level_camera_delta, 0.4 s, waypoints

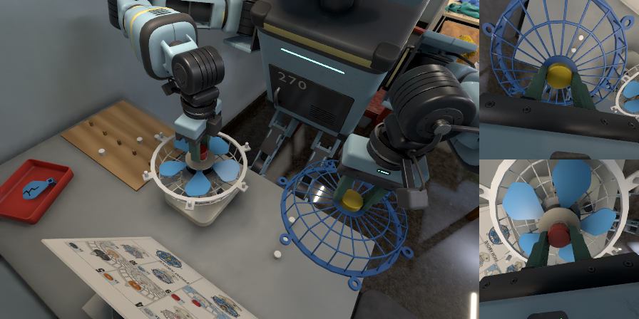R -50 451 416, 0 100 0, 41 0 91, 33. L 238 373 252, -1 100 1, -94 -1 34, 38. Base. Camera 644, 7 75 66, 100 -10 0

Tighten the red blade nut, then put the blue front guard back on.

R499500501500604500468 L500500501500500500462 B500500500
